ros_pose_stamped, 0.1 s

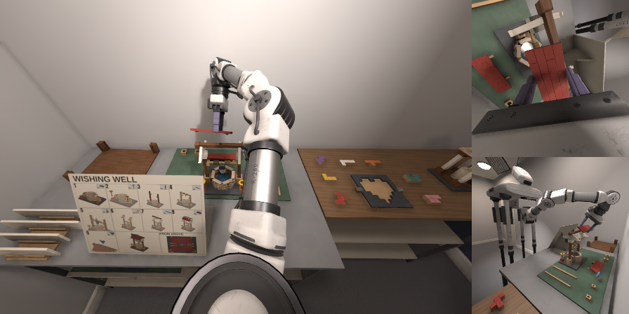R 777 87 283, -56 6 -83, -82 11 56, 59. Base. Camera 252 2 642, 72 2 -70, 3 -100 0
pose: {position: {x: 0.7774, y: 0.0871, z: 0.2834}, orientation: {x: 0.631, y: -0.717, z: -0.219, w: 0.198}}
gripper: {position: 0.0589}
base: {forward: 0.0000, left: 0.0000, turn_left: 0.000}

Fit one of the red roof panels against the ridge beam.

pose: {position: {x: 0.7679, y: 0.0524, z: 0.2741}, orientation: {x: 0.664, y: -0.678, z: -0.225, w: 0.223}}
gripper: {position: 0.0489}
base: {forward: -0.0001, left: 0.0000, turn_left: 0.000}
